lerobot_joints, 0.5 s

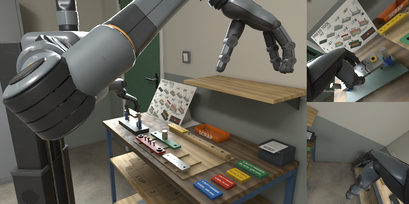R joints 45 72 -12 123 70 -98 48, 544 -266 528, 0 0 -100, 100 0 0, 96, tips 17 -13 122, 29 106 123, 6 107 125, -18 107 121. L joints -47 26 49 99 63 -50 -18, 107 705 113, 0 0 -100, -81 -59 0, 42, tips 17 -19 124, 26 -77 125, 6 -77 124, -15 -77 121. Torso joints 792. Base. Camera 391 -765 590, -9 96 -27, 100 9 -3
{"right_j1.pos": 45.5, "right_j2.pos": 72.4, "right_j3.pos": -11.9, "right_j4.pos": 123.3, "right_j5.pos": 70.1, "right_j6.pos": -97.9, "right_j7.pos": 47.6, "right_grip.pos": 100, "right_thumb_x.pos": 16.8, "right_thumb_y.pos": -12.7, "right_thumb_z.pos": 121.9, "right_index_x.pos": 29.1, "right_index_y.pos": 105.9, "right_index_z.pos": 123.5, "right_middle_x.pos": 5.6, "right_middle_y.pos": 107.0, "right_middle_z.pos": 124.6, "right_ring_x.pos": -18.0, "right_ring_y.pos": 106.8, "right_ring_z.pos": 121.1, "left_j1.pos": -47.3, "left_j2.pos": 25.5, "left_j3.pos": 48.7, "left_j4.pos": 99.3, "left_j5.pos": 62.9, "left_j6.pos": -50.0, "left_j7.pos": -18.4, "left_grip.pos": 44, "left_thumb_x.pos": 16.9, "left_thumb_y.pos": -18.5, "left_thumb_z.pos": 123.6, "left_index_x.pos": 26.3, "left_index_y.pos": -76.8, "left_index_z.pos": 124.9, "left_middle_x.pos": 5.6, "left_middle_y.pos": -77.3, "left_middle_z.pos": 124.5, "left_ring_x.pos": -15.3, "left_ring_y.pos": -77.1, "left_ring_z.pos": 121.5, "t1.pos": 791.8, "forward.pos": 0.0, "left.pos": 0.0, "turn_left.pos": 0.0}

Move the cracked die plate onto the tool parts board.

{"right_j1.pos": 45.0, "right_j2.pos": 72.5, "right_j3.pos": -11.5, "right_j4.pos": 123.4, "right_j5.pos": 70.1, "right_j6.pos": -97.6, "right_j7.pos": 47.5, "right_grip.pos": 100, "right_thumb_x.pos": 16.8, "right_thumb_y.pos": -12.7, "right_thumb_z.pos": 121.9, "right_index_x.pos": 29.1, "right_index_y.pos": 105.9, "right_index_z.pos": 123.5, "right_middle_x.pos": 5.6, "right_middle_y.pos": 107.0, "right_middle_z.pos": 124.6, "right_ring_x.pos": -18.0, "right_ring_y.pos": 106.8, "right_ring_z.pos": 121.1, "left_j1.pos": -50.2, "left_j2.pos": 24.8, "left_j3.pos": 57.0, "left_j4.pos": 112.5, "left_j5.pos": 62.5, "left_j6.pos": -61.3, "left_j7.pos": -10.6, "left_grip.pos": 28, "left_thumb_x.pos": 20.4, "left_thumb_y.pos": -51.5, "left_thumb_z.pos": 113.4, "left_index_x.pos": 24.3, "left_index_y.pos": -57.0, "left_index_z.pos": 120.7, "left_middle_x.pos": 5.6, "left_middle_y.pos": -67.9, "left_middle_z.pos": 122.2, "left_ring_x.pos": -15.2, "left_ring_y.pos": -72.0, "left_ring_z.pos": 120.5, "t1.pos": 792.9, "forward.pos": 0.0, "left.pos": 0.0, "turn_left.pos": 0.0}
